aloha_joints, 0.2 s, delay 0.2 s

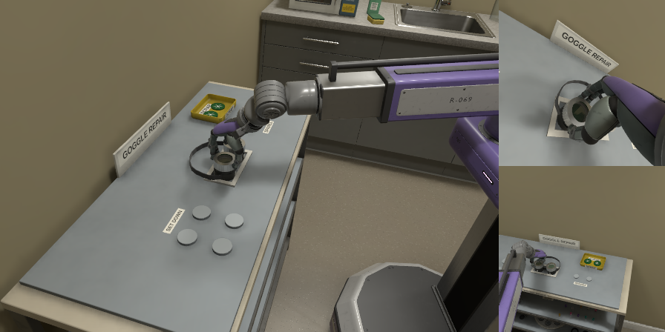R joints -3 84 109 -26 -57 49, 734 -22 903, 0 1 -100, 80 -60 -1, 52, tips 15 14 122, 24 81 123, 6 81 123, -8 29 64, -17 31 56. Torso joints 663. Base. Camera 686 752 1467, -2 -80 -60, -100 -2 5
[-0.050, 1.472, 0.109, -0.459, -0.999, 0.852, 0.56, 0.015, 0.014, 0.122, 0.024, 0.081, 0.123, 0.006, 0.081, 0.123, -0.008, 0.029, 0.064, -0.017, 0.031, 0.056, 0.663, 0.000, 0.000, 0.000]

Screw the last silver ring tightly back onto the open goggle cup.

[-0.130, 1.483, 0.198, -0.635, -1.584, 1.735, 0.39, 0.017, 0.043, 0.114, 0.022, 0.061, 0.120, 0.006, 0.065, 0.119, -0.008, 0.029, 0.062, -0.017, 0.031, 0.057, 0.663, 0.000, 0.000, 0.000]
